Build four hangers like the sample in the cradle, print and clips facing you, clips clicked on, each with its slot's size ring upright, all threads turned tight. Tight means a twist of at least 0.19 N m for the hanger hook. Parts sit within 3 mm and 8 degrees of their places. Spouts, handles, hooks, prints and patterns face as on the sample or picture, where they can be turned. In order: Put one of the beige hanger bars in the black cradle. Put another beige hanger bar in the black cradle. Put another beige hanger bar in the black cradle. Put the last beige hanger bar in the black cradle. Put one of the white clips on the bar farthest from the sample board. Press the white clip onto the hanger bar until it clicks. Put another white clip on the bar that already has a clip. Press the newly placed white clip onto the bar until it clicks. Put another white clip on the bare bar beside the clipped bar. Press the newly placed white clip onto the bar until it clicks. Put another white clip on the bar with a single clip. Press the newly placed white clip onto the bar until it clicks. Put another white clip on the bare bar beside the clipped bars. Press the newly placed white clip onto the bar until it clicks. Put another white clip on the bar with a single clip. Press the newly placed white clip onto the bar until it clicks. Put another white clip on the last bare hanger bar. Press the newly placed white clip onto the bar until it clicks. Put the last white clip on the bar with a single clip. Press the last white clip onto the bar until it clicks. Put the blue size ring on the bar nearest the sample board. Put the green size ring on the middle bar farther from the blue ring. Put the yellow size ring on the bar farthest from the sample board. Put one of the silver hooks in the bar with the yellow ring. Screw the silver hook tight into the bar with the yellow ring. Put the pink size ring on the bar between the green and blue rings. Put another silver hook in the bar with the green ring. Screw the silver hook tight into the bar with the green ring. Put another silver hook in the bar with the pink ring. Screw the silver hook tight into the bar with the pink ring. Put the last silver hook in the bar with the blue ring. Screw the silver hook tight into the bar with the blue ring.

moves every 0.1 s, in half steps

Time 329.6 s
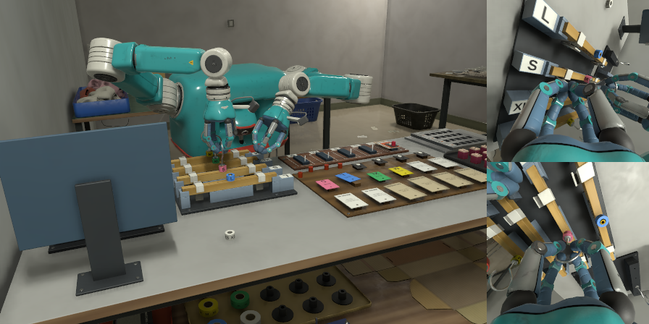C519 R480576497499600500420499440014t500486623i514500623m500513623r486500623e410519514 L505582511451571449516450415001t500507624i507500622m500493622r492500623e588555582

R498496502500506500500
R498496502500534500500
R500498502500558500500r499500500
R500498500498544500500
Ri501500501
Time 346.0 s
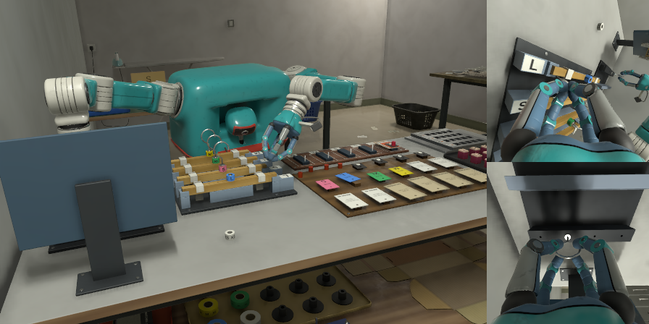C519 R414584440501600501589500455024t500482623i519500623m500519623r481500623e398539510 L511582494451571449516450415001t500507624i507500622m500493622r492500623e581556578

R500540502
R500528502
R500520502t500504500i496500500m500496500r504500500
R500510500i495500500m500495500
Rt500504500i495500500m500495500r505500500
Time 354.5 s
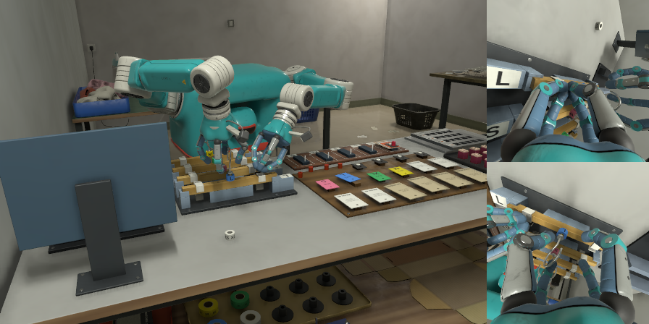C519 R482576475503594533400499510056t500465623i535500623m500535624r465500623e428530507 L504586486451571449516450415001t500507624i507500622m500493622r492500623e570558574

R517498509 L500518502
R528496503 L500522502
R536496494 L500524502i497500498
R532498480 L500526502m500503499
R520498467500502500500 L500524502502500498500i498500499m500502499
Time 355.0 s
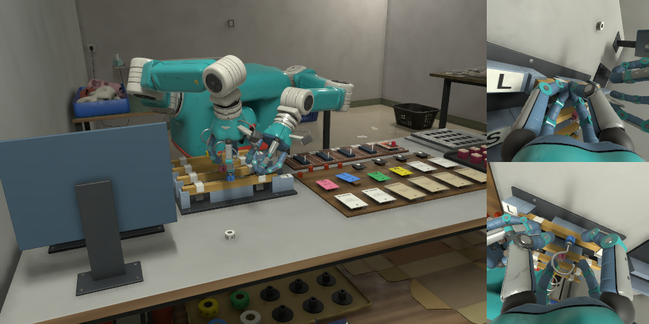C519 R489576473502595533400499510056t500465623i535500623m500535624r466500623e435531507 L503588487451570448516449416000t500507624i506500621m500494621r492500623e571559574

R507498461r498500500
R493498462 Li499500500
R477496471 Lm500501500
R465496481r506500499 Lm500500499
R458496496r508500498
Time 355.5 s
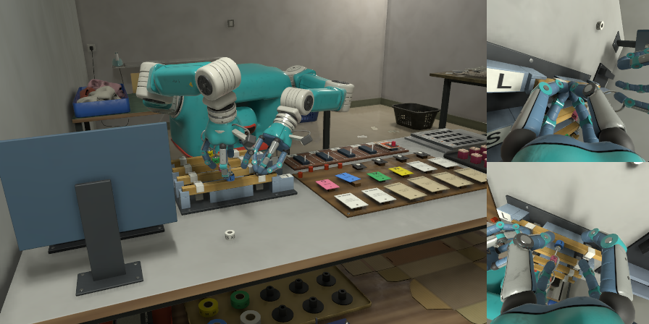C519 R485576467503595532401499511056t500465623i535500623m500535624r460500624e441534507 L503588487451570448517449416000t500507624i506500621m500494621r492500623e571559574

R457498510r509500498e442478497 Lt500497498
R471498527r506500499e439476501 Lm500500501
R485498538 Lm500500501
R503500539r498500501
R520500534r495500501
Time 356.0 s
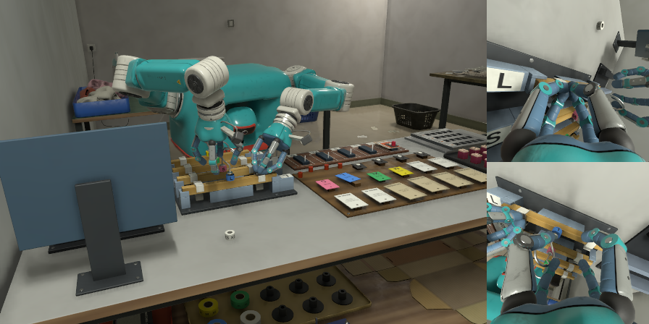C519 R480576475503595532401499511056t500465623i535500623m500535624r472500621e427530507 L503588487451570448517449416000t500508623i506500620m500494620r492500623e571559574

R534500523r493500502
R541500510r492500502
R540498491r492500502
R535498478r492500502
R525498466r492500501
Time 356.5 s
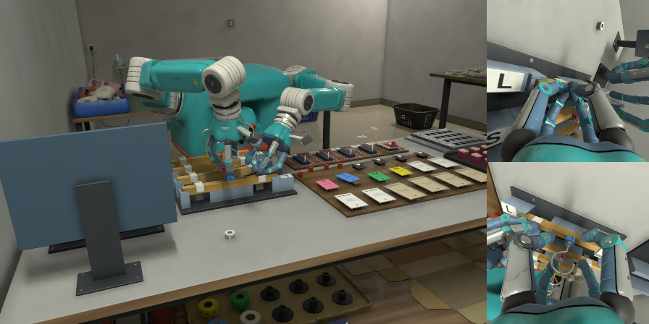C519 R488577474502595533401499510056t500465623i535500623m500535624r467500623e435531507 L503588487451570448517449416000t500508623i506500620m500494620r492500623e571559574

R511496461r493500501
R497496463r495500500 Lm500499500
R484496468 L500524502m500499500
R469496480r504500499 Lt500497498
R459496492r508500499
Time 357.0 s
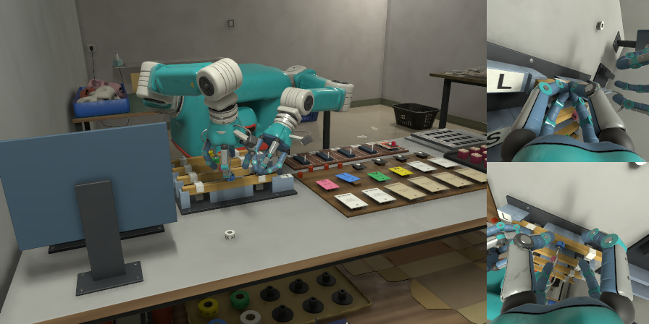C519 R485577467503595532401499510056t500465623i535500623m500535624r456500624e441534507 L503588487450570448517449416000t500508623i506500620m500494620r492500623e570559574

R456496508r510500498 Li501500500
R463498522r509500498 Li500500501
R482500533r505500499e444480504 Li500500501
R499500538
R516500536r498500501 Lt500498499
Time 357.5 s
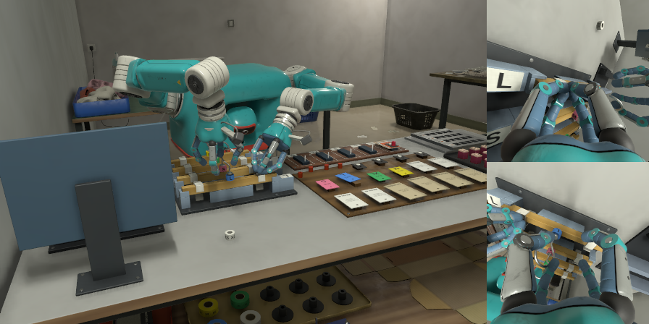C519 R480577474503595532401499511056t500465623i535500623m500535624r471500621e427530507 L503588487451570448517449416001t500508623i506500620m500494620r492500623e571559574

R530500526r496500502
R539500509r494500502
R542500496r493500502
R536498480r492500502
R528498469
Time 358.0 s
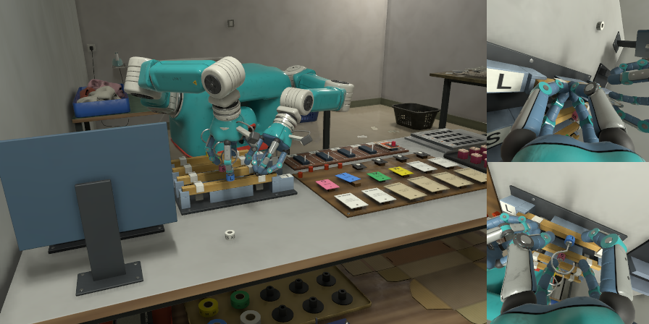C519 R488577474502595533401499510056t500465623i535500623m500535624r467500623e434531507 L503588487451570448517449416001t500508623i506500620m500494620r492500623e571559574

R513498462r493500501
R501498462r495500500
R491496470
R485492481t500504500i496500500m500495500r500500499
R487468492t500512500i488500500m500487500r500500499
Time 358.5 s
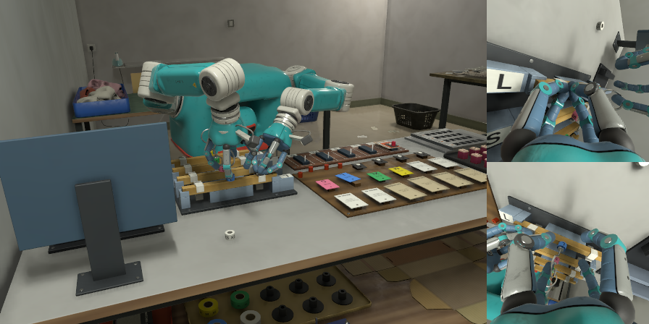C519 R487577468502595532401499510051t500468623i533500623m500532624r455500624e442534507 L503588487451570448517449416001t500508623i506500620m500494620r492500623e570559574

R494444499500494500500t500512500m500487500r499500499 L500522502
R499450508497460493500i489500500m500493499 L502508500
R501478514496424489500t500505500i495500500m500494499 L502492502
R497492516494408487500t500501500i499500500m500498500r501500500e487482504 L507476507
R498492520495404485500t500504499i495500498m500492498r508500499 L514462515
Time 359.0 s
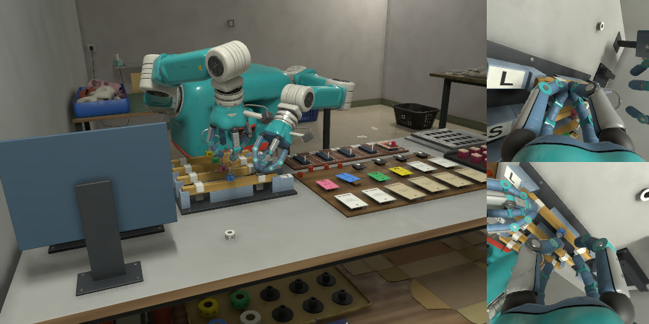C519 R487569470494596528410507457029t500479623i522500623m500521623r455500624e443530509 L505585487451571449516450415003t500508623i507500622m500492621r492500623e571558574

R498492524495404485500t500501500i498500500m500499500r503500500 L523466527
R498494522495404485500t500501500r509500500 L528482534
R498494520495404485500r512500500 L525492527i498500499
R498492520495404485500r512500500e463486503 L517494519
R496492520493404484500r513500500 L506496511
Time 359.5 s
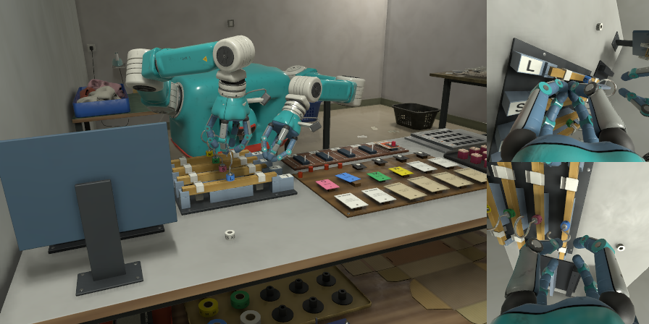C519 R486568475489598514478511403026t500480623i520500623m500520623r470500623e434526509 L510581494451571449516450415003t500508623i507500622m500492621r492500623e580556578

R496492522493404484500i499500500m500499500r510500500 Lt500497499
R498494522495404485500t500506498i491500497m500492497r506500498 L500498502m500502499
R496494520495404485500t500500501i499500500m500500501r504500499
R496492520495404485500t500499501i502500501m500502501r504500500e459502500 Lt500497498m500503499
R496492520494410487500t500497501i504500501e463498503
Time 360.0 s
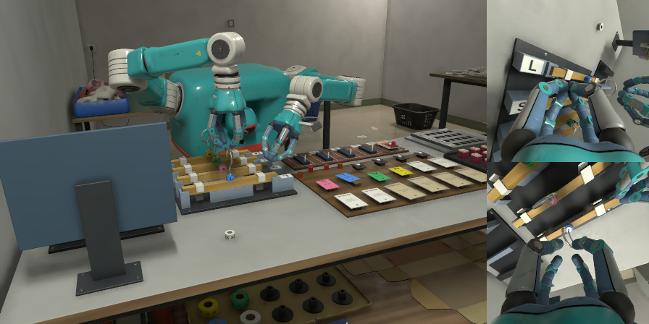C519 R486566480497600501562503422024t500481623i518500623m500519623r479500623e423526509 L511581494451571449516450415002t500508623i507500622m500492621r492500623e581556578

R497494514498444491500
R499496506499480496500r501500500
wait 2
R500498502
hold
Lt500496499
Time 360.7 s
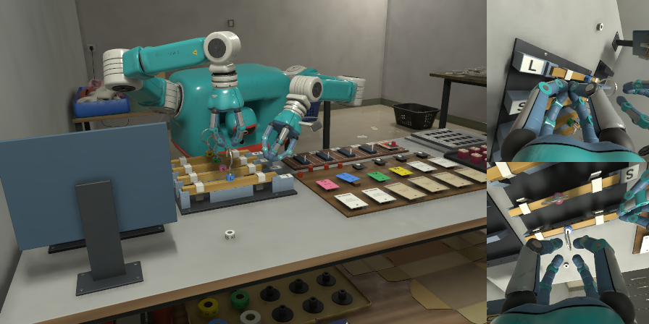C519 R486566481500600500574500433026t500480623i520500623m500520623r480500623e420526509 L511582494451571449516450415002t500508623i507500622m500492621r492500623e581556578

R500500502
hold
Lm500503499
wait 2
R498496502500470500500
R498502502500444500500
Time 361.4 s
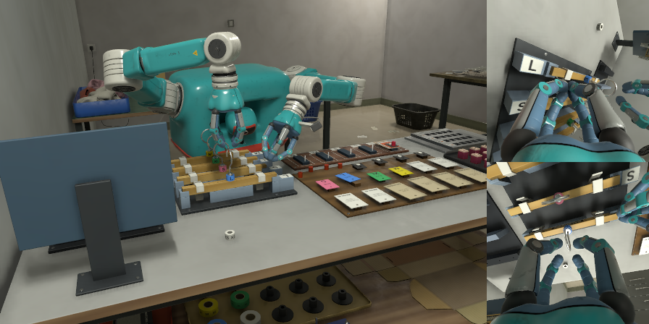C519 R486566481500600500579500439026t500480623i520500623m500520623r480500623e420526509 L511582494451571449516450415002t500507624i508500622m500492622r492500623e581556578

R500528502500458500500
R500550502500488500500t500505500i496500500m500495500r504500500
R498544500500522500500m500494500r505500500
R500522500500548500500t500505500i495500500r505500500
R500504502500572500500t500503499i497500499m500496498r503500499e502492502 Lm500504499
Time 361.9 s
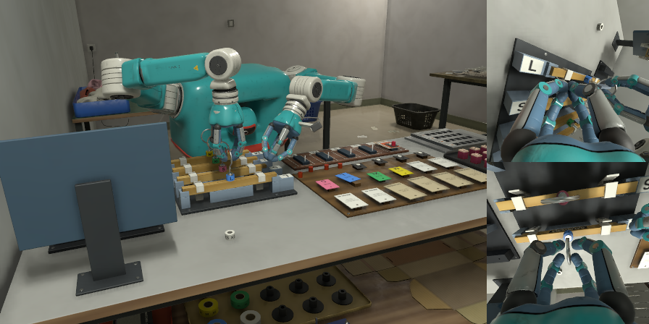C519 R486575481500600500580500440017t500485623i516500623m500515624r484500623e419530508 L511582494451571449516450415002t500507624i508500622m500492622r492500623e581556578

R500498502500586500500t500507497i490500496m500490495r509500496
R500496502500594500500t500501500i499500500m500499500r501500500
R500496502498596500500
R500496502498598500500t500503499i498500499m500496498r503500499e501486504
R500496502498596500500t500506497i493500497m500492496r507500497
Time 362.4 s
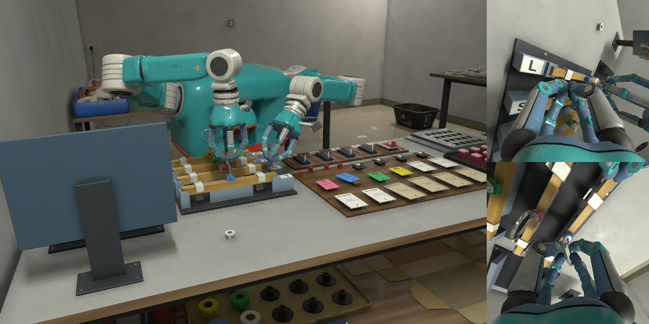C519 R486576481499600500509500400012t500487623i512500622m500512623r488500622e419528509 L511581494451571449516450415001t500507624i508500622m500493622r492500623e581556578

R500498502500596500500t500503499i497500499m500496498r503500499
R500498502500592498500 Li497500499
R498496502500582498500m500499500e499486506
R498496502498566500500t500500499i501500501m500500501r499500501
R500496502498558500500t500499500i502500501m500501500r498500501
